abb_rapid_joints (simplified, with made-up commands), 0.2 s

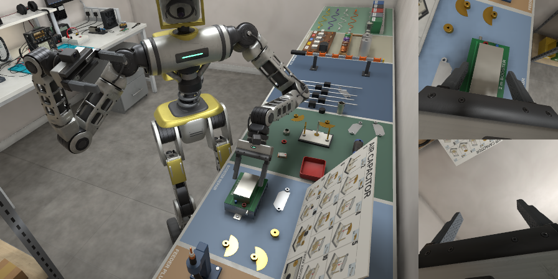R joints 22 45 46 132 -71 83 8, 331 -280 489, 66 75 -6, -72 66 20, 110. L joints 31 35 -54 116 -142 66 14, 432 46 79, 42 -46 -78, -74 -68 0, 77. Torso joints 445. Base. Camera 1045 -276 772, -76 25 -60, 37 93 -7
T_ROB_R: MoveAbsJ [22.1,45.0,46.4,131.6,-71.3,83.5,8.5], v10, fine, tool0;
T_ROB_R: g_MoveTo 110.0;
T_ROB_L: MoveAbsJ [31.3,35.2,-53.6,116.4,-141.9,65.7,13.8], v10, fine, tool0;
T_ROB_L: g_MoveTo 77.0;
Set_torso [445.1];
Set_base [0.0,0.0,0.0];

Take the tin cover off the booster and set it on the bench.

T_ROB_L: MoveAbsJ [31.1,33.2,-54.5,113.0,-143.1,64.0,13.0], v100, fine, tool0;
